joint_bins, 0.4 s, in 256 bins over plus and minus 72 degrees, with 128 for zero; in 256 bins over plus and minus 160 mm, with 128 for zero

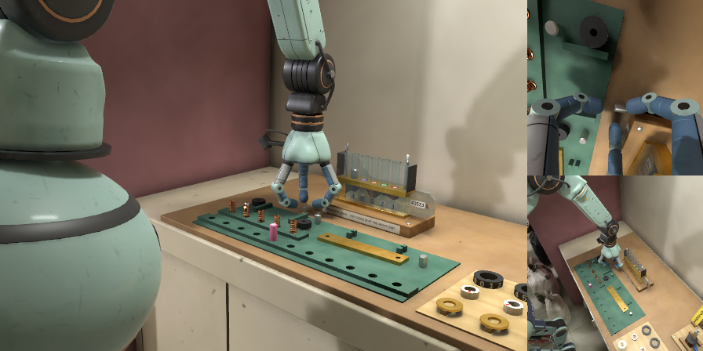R joints -9 49 96 -2 27 26, 489 83 15, -1 0 -100, 96 -26 -1, 33, tips 0 -25 132, 21 12 133, -21 12 132. Torso joints 275. Base. Camera -265 -565 341, 68 68 -26, 71 -70 1

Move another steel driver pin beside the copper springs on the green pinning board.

128 131 126 128 127 127 58 128 128 128 128 128 128 128 128 128 128 128 128 128
